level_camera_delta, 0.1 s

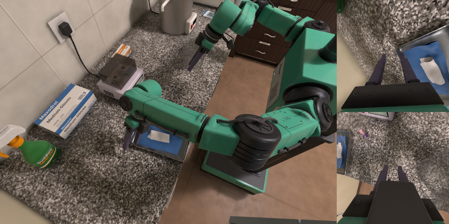R 98 513 540, -40 91 -7, 23 17 96, 28. L -134 584 216, -33 88 -34, 62 47 62, 39. Camera 1485, 0 86 52, 100 0 0

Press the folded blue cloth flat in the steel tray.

R500500500 L502508503501500501500
